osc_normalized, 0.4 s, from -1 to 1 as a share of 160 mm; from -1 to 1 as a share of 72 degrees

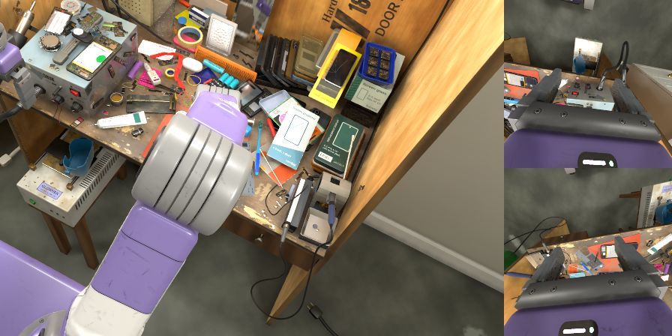R 431 -151 214, 0 0 -100, 0 100 0, 94. L 389 269 244, 0 0 -100, 0 100 0, 94. Camera -8 -312 1039, 52 9 -85, 43 -89 17

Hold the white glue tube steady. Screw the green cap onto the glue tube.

[0.054, 0.033, -0.025, -0.006, -0.003, 0.049, -0.15, 0.042, -0.047, -0.032, 0.003, 0.010, -0.034, -0.15]
